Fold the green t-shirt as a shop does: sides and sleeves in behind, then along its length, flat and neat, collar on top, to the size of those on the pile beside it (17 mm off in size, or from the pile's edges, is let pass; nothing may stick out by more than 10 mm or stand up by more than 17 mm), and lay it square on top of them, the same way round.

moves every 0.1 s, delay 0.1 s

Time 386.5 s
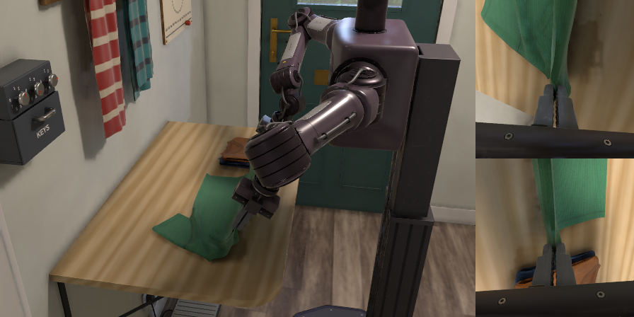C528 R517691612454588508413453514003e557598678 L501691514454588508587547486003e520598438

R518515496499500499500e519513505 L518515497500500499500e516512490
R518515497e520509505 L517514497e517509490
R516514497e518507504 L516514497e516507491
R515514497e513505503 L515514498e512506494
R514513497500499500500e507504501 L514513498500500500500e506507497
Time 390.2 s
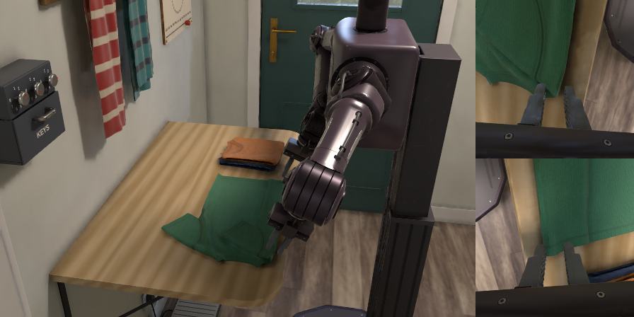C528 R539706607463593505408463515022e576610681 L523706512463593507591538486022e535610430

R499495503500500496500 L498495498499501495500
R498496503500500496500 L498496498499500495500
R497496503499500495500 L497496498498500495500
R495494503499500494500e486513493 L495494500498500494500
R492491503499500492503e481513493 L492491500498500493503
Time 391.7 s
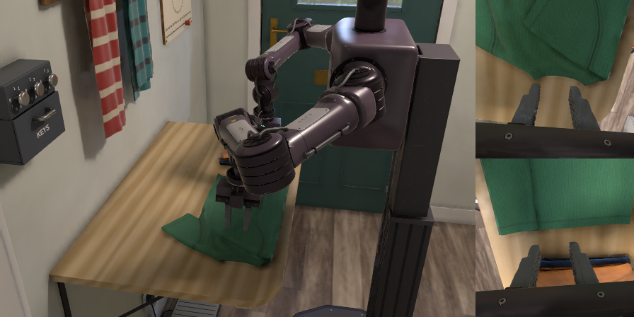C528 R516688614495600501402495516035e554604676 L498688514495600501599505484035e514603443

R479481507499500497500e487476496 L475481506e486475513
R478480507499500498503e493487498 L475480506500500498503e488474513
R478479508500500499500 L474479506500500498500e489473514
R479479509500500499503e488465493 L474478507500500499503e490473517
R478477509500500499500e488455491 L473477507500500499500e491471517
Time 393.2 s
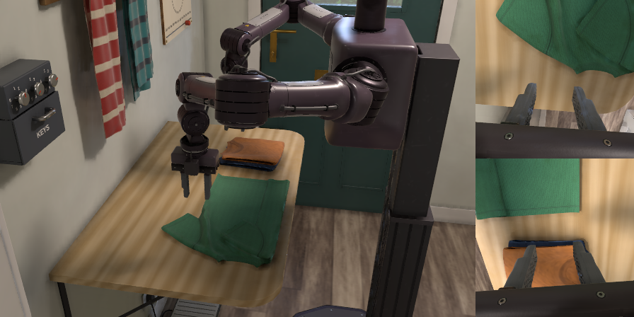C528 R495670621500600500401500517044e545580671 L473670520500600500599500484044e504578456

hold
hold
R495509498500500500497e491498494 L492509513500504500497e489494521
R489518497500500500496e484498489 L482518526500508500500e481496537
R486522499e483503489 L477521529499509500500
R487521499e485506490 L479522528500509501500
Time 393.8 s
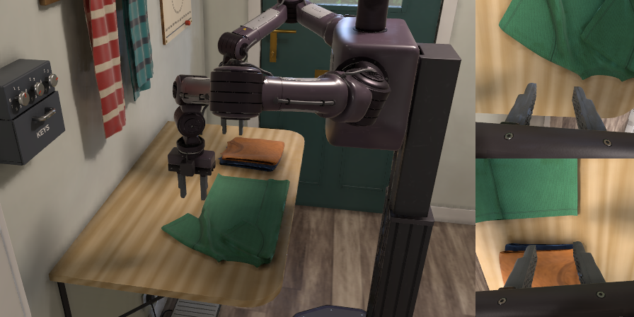C528 R492675620501600500401501517044e540580668 L468675527501600500597499476044e498578468

R490520497 L483521525501509501500
R492519496 L486519522501508501495
R493519497500500501494 L487518520500508501500
R492520498500500501494 L487520518500508501500
R492520498 L488520517500507500500
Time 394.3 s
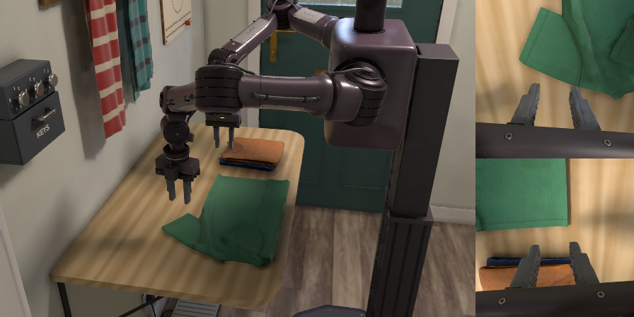C528 R486687619500600500401500517034e534585664 L458687540500600500592500460036e492585484

R493520498 L490520515500506500497
R495519498 L492519513501506501500
R497518498 L493519510501506501500
R497518498 L494519509500505501500
R497519498500500500497 L495518508500505500500
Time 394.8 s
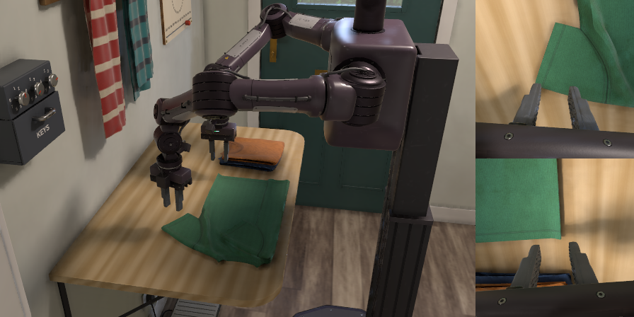C528 R482699619500600500401500517034e530591660 L452699548500600500586500450033e490592496

R497519498500500500497 L496518507500505500500
R498517499e491509491 L497517505500504501500
R500510499e493504493 L499510502500503501500
hold
hold
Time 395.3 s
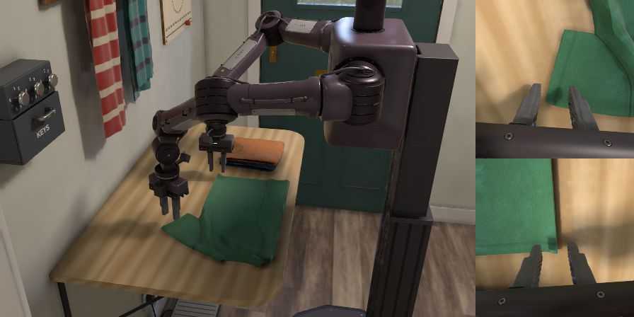C528 R481707618501600500401501517031e527595657 L450707551500600500582500443033e490597502

hold
hold
hold
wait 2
R502498499 L502499498
L502498498
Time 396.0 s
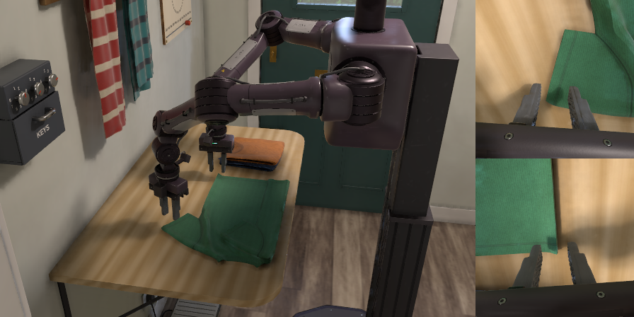C528 R481707618500600500401500516031e528594658 L450707551500600500582500443033e490597501

R501499499
hold
hold
R501506499 L501507499
R501513499 L502514499
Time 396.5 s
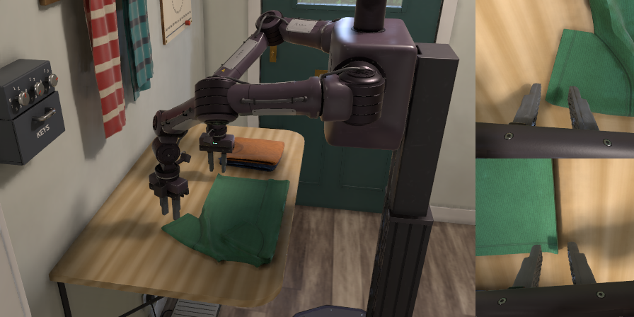C528 R481708618500600500401500517031e527595657 L450708551500600500582500443033e490597501

R501514499 L502514499
R500511500 L501510499
R501508500 L501508499
R502505499 L502506499
R501503499 L501503499e502508502
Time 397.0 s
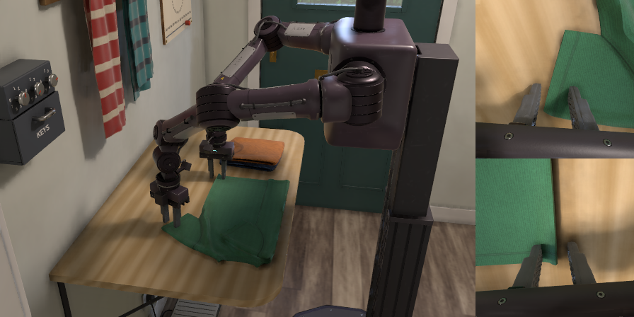C528 R481714618500600500401500517031e526599656 L450714551500600500582500443033e491602503

R501502499500500500497 L501501499500500500495
R502501499 L501501498
R502501499500500500493 L502501498500500500491
R503501499
R503501499500500500496 L501500499500500500496
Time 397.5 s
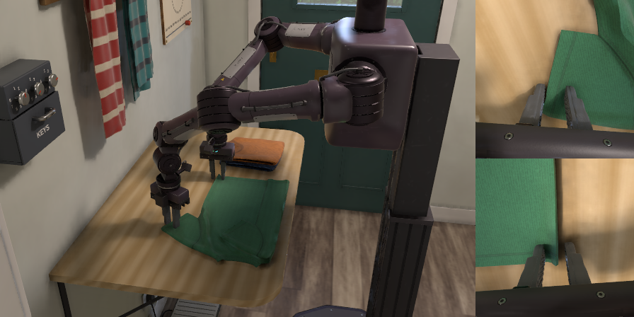C528 R481714618501600500401501517024e526599656 L450714550500600500582500443024e491603503

R504501499
R503501499501500501496 L501501499500500500496
R504501499 L502500499
R504501499500500500496 L502500498501500500496
hold
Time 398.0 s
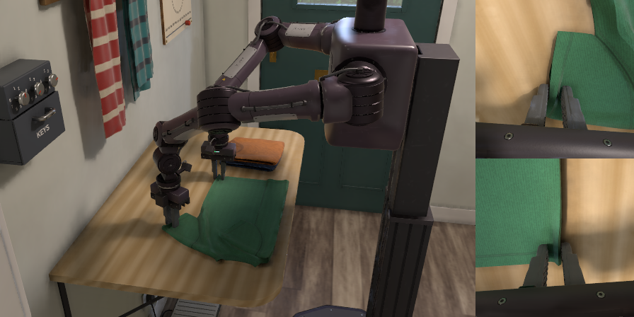C528 R482714618500600500401500516012e527599656 L451714550500600500582500443012e491603502

R503501500500500500496 L501500499500500501496
R504501500 L502501499
R504501499500500500495 L502501499500500500495
R504501499
R504501499
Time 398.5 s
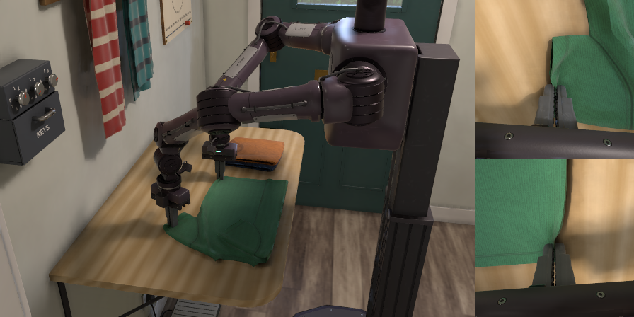C528 R483714618500600500401500516002e527599657 L451714550500600500582500443002e491603502

hold
hold
hold
R502499500 L502496499500499501500
R502497500 L502490499500497501500
R502495500500500501500 L502486499501497501500
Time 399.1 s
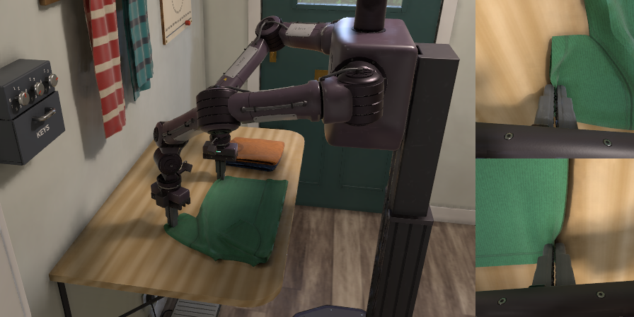C528 R484714618500600500401500516002e528599657 L451713550499600500583501444002e491602501

R502493499501500502500 L503485499501497501500
R502492499501500503500 L505483498500496502500
R503492499 L506481498500495502500
R504492499500500502500 L508479498501494502500
R504491499501500503500 L510478497501494502500
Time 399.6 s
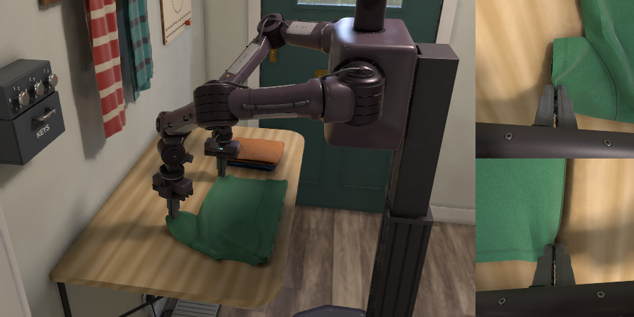C528 R485711617497600501401497516002e530597660 L453704550496600501587504451002e490596494

R505491498501500503500 L512478497501494502500
R506491498500500503500 L515479497501494502500
R507492498500500503500 L517480496501494502500
R507492499501500503500e503495503 L518482496501493502500
R507493498501500503500e502495503 L519483496501493502500
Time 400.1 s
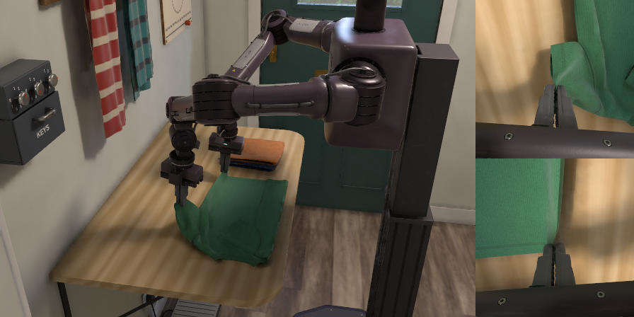C528 R487706617491600502402491516002e533594663 L460693548492600502592509462002e491590484

R507494498500500503500e504496503 L520485496501494502500e502492491
R509494498500500502500e504498504 L522486495501494502500e502492492
R509494498501500503500 L523488495501494502500
R510496498501500503500 L524490495501494502500
R509496498501500503500 L525492495501494502500
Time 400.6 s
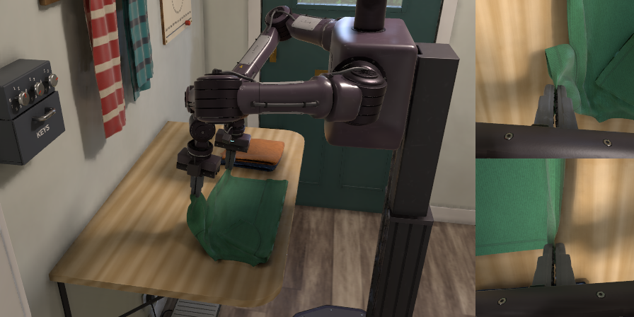C528 R492703616486599503402485516002e536592666 L472685546487599503596513474002e493586477

R509497498 L525494495501494503500
R510498498500500502500 L525495495501494503500
R511498498500500503500 L526497495502494502500
R510499498501500503500 L526500495502494502500e501500497
R510500498501500503500 L526502495501494502500
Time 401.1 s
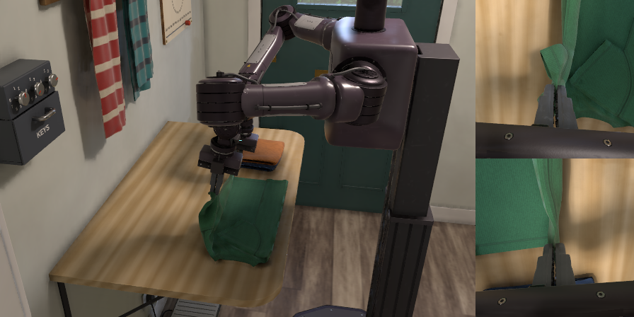C528 R497702616481598503403481516002e539593669 L486683544482598503597518486002e494586474

R510500498501500503500 L525503495501493502500
R509501498500500503500e508508505 L525506495502493502500
R509502498500500503500e509510505 L524508495502494502500
R509503498501500503500e504507502 L524509496502494502500
R508503498501500503500e503506501 L523510495502494502500
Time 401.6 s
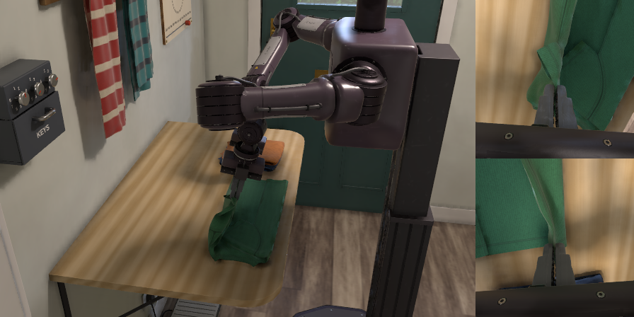C528 R501703615476597504404475516002e543596671 L499686542477597504597523498002e493590476

R508503498501500503500e503505502 L521513495502494502500
R508504498500500503500e503502501 L519514496502494502500
R507505498500500503500e503504502 L517515496502495502500
R506505499 L515514497502495502500
R505504499501500502500 L513515497502495502500
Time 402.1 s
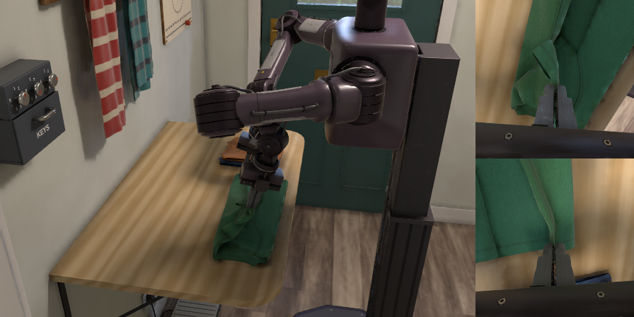C528 R505706614471595505406470516002e545598672 L510694540473596505596527510002e492597481

R504504498501500503500e504509501 L511515498502495502500
R504505498e505510502 L509513498502495501500
R504504499500500502500e506508502 L507511498501496501500
R502503500500500502500 L506510498501497501500
R502502499 L504508499501498501500
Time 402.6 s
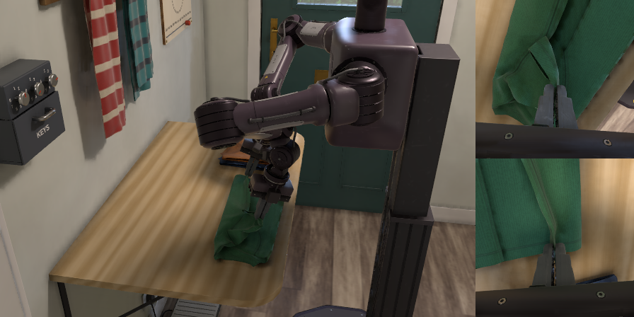C528 R507708614467594506407467516002e548602673 L514701539470595505594529519002e492604485

R501501499501500501500 L503504499501499501500
L501501499
hold
hold
hold
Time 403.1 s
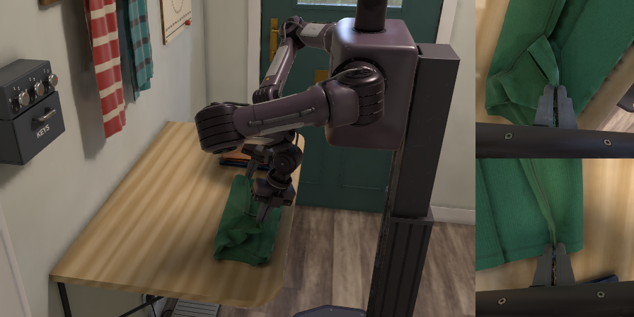C528 R507709614466594506407466515002e547603673 L515703539469595505593529520002e492606485

hold
L494493500499500499500
R501499499 L486486502499501498500
L483484503499503497500e500480486
L482485503499504497500e501480487
L482486503499504497500
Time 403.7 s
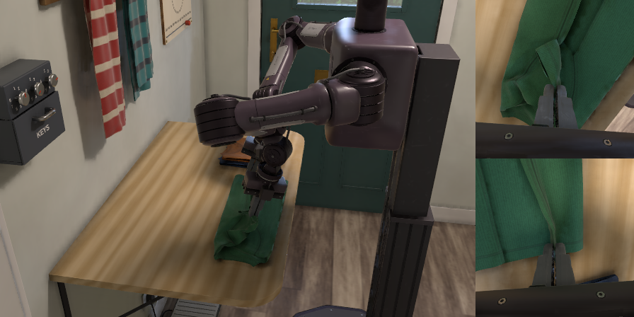C528 R507709614466594506407466515002e547602673 L508697541473596505595526516002e492598480

L482487503498504497500
L481487503498506497500
L479487503498507496500
L479487503497508496500
L479488503497509496500
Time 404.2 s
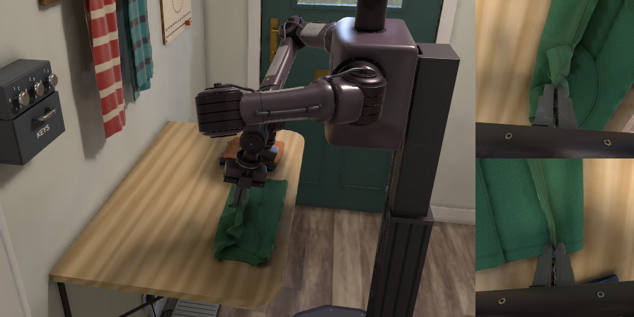C528 R507709614466594506407466515002e547602673 L496690542481598503598519503002e494591475

L479490504498510496500
L479493504498509496500
L480497503498508497500
L481499503498507497500e498495507
L482499503499506497500
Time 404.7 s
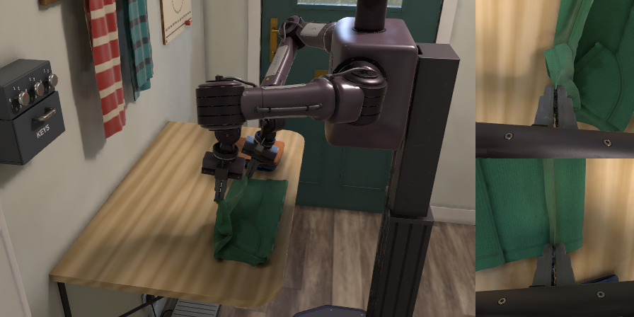C528 R507709614466594506407466515002e547602673 L485687544488599502598512488002e494589475

L483500503499506498500
L484501502499506498500
L485500502499505498500
L491500501500503499500
hold
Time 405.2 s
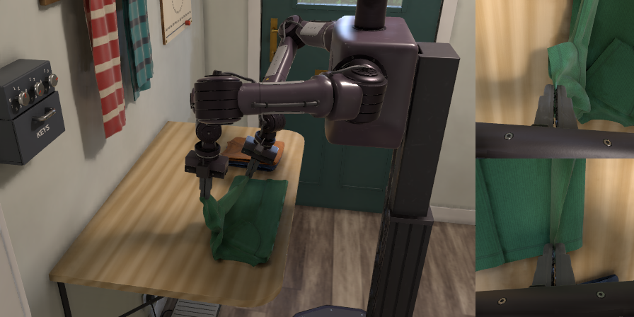C528 R507709614466594506407466515002e547602673 L475687546493600501597507477002e493587479

hold
hold
hold
hold
L493498501499503499500
L486496502499506498500
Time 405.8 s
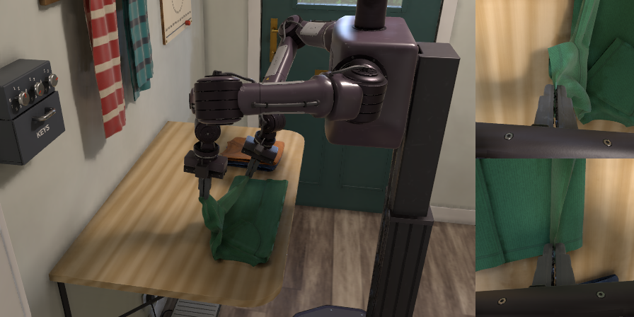C528 R507709614466594506407466515002e547602673 L475687546493600501597507476002e492587480

L484496503499507497500
L485498503500507498500
L487499503500506499500
L488500502500506499500
L488503502499506499500
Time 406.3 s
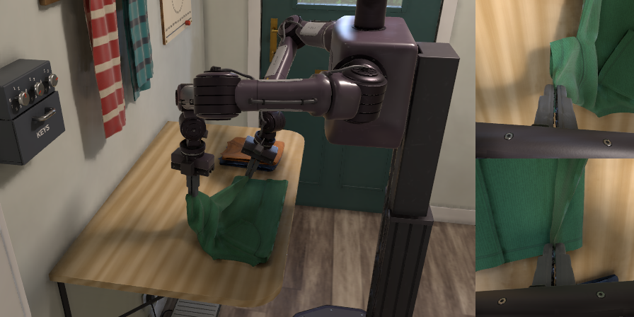C528 R507709614466594506407466515002e547602673 L466686548497600501593503464002e491587484

L488505502499506498500
L488506502500506499500
L490507502500506499500
L495504500
hold
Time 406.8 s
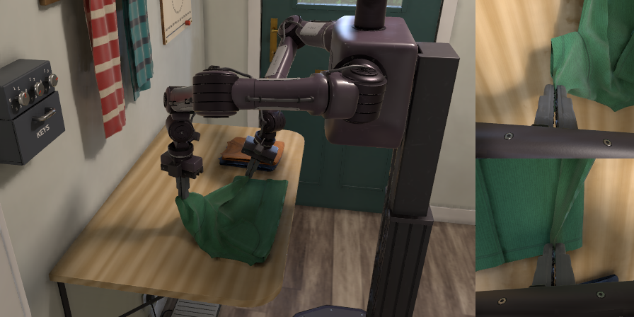C528 R507709614466594506407466515002e547602673 L460690549500600500589500454002e491588490

L501499499
hold
hold
hold
L507495497501498502500
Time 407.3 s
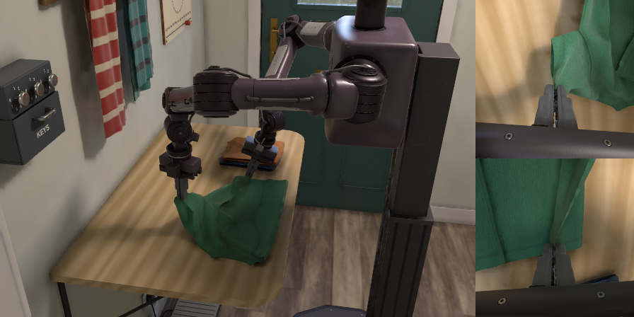C528 R507709614466594506407466515002e547602673 L460690549500600500589500454002e491588490

L513491496501496503500
L515490495501495503500
L515490495501495503500
L516492495501495504500e502495491
L516494495501495504500e502496492
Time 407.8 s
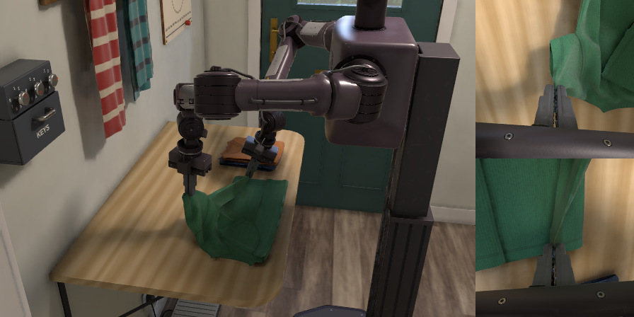C528 R507709614466594506407466515002e547602673 L467685548493600502592507462002e492586482

L517494495501494504500e502498491
L518494495501493504500e502498492
L518495495502493505500
L519496495502493505500
L519497495502492505500
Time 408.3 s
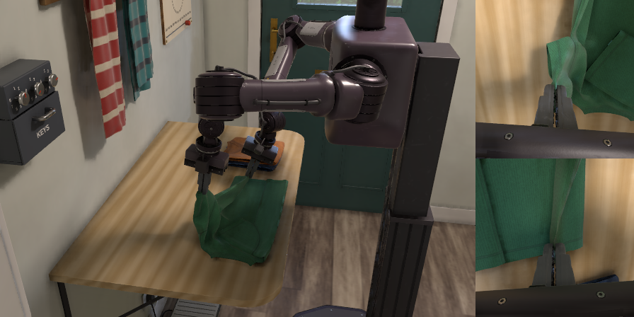C528 R507709614466594506407466515002e547602673 L477682545484599503595516475002e494585476

L519498496503492505500
L520500496503492505500
L521503495503491505500
L521506495503491505500
L521507495503491504500
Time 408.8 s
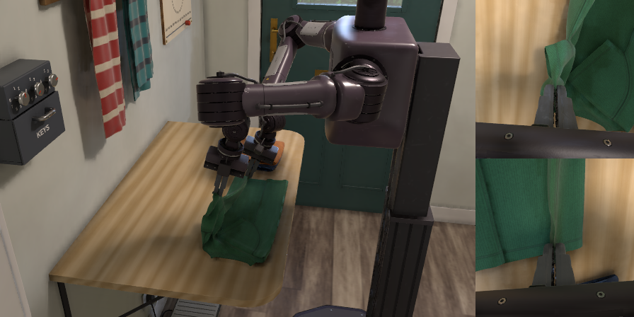C528 R507709614466594506407466515002e547602673 L487684543474596504596526492002e494587474

L521508495504492504500
L520510496504492505500e498508506
L518511496503492505500
R501499500 L516511497503493504500
L515513497504493504500
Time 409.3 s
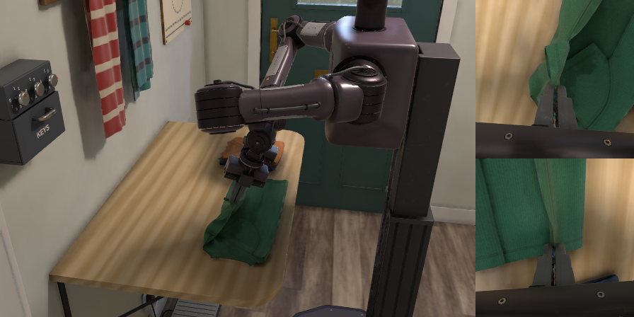C528 R507709614466594506407466515002e547602673 L497689542465593506593534509002e493592477

L515514496504493504500
L514514497503494504500
L512515497502495504500
L509514498502496503500
L508513498502496503500
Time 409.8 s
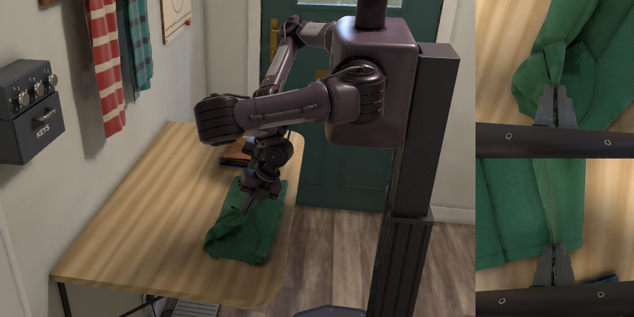C528 R507709614466594506407466515002e547602673 L504698540458590507589540521002e492601483

L508513498503497503500
L507513498502497502500e501510505
L506513498502497502500e501508506
L505512499e501508502
L503507499
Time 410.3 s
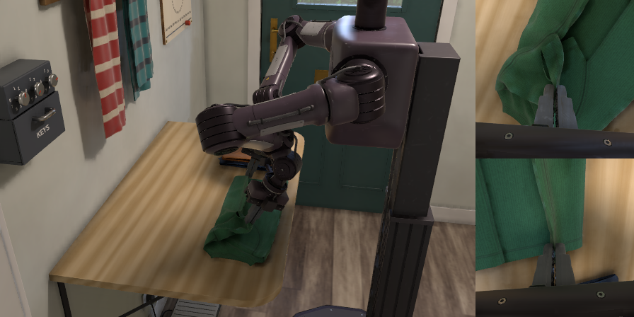C528 R507709614466594506407466515002e547602673 L507705540454588508586543527002e493608486

hold
hold
hold
R501501499500500501500 L502501499
R502503499500500503500 L502504499
R502503499500500503500 L502505499
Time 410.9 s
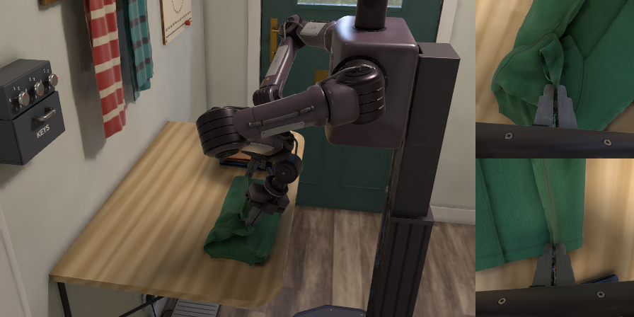C528 R507709614465594506408465515002e548602673 L507707540454588508586543527002e493609486

R502503499501500503500e505506503 L503504499
R503503499501500503500e507508502 L503504498
R502502499501500503520e506507502 L503504498500499500520
R501501500
R501500500500500501500 L501500499
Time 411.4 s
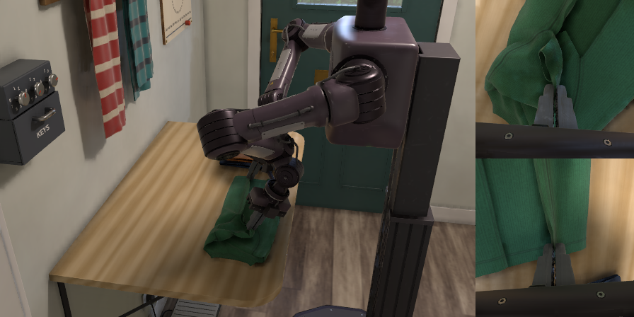C528 R508711614461592507410460515002e551605674 L508709539454588507586543527002e493610486

hold
hold
hold
hold
hold
R503497498 L504497499
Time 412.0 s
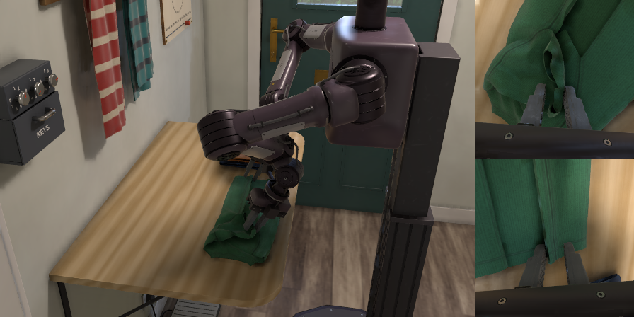C528 R508711614460591507410460515022e551605674 L508709539454588507586543527022e493610486

R504495498 L507495499
R505494499500500499500 L507494499500500499500
R505493499500500498500 L505493499
R504492498499500498500 L504492498500500499500
R503491498499500498500 L504492498500500498500
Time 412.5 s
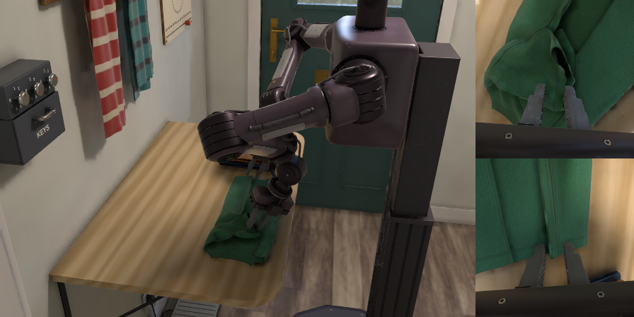C528 R510708613462592507409461515022e552604675 L511706539455589507587541527022e493611486

R503490499500500497500 L502491499499501497500
R503489499500500496503 L500490499498502495500
R502488499499500494500 L499489497498503494500
R502486499499500493500 L499488496497505493503
R502485499499500493500 L499488496496506491500e500480484
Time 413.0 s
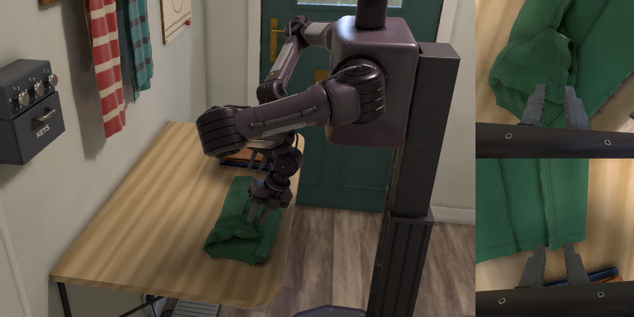C528 R511702613470595505406469516025e551601675 L511701538463593506591534523022e493604480

R502485499499500492500 L498488495496506491500e501480484
R503485500499500492500 L498488495497506492500
R503485500499500493500 L498488493497506492503
R503485500499500494503 L496487491497506492500
R503486500499500494504 L494486488498506493500
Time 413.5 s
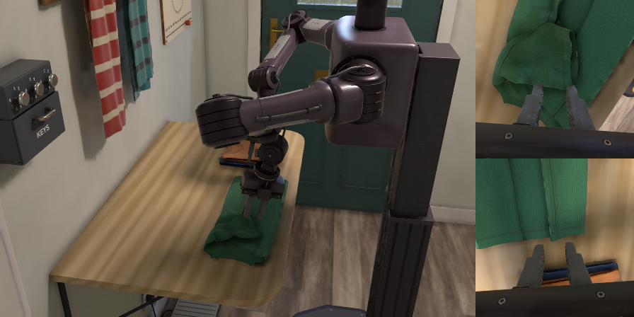C528 R512694614483599503403483516025e550597675 L509695535480598503598520509028e495595471

R503486500499500494500 L492487483498506494500
R504486501499500494505 L490487479498507494503
R504485501499500494500 L488486475498507493500
R504486502499500494500e498490500 L486485472498507493500
R504486503499500495500e498486499 L485485470498508494500
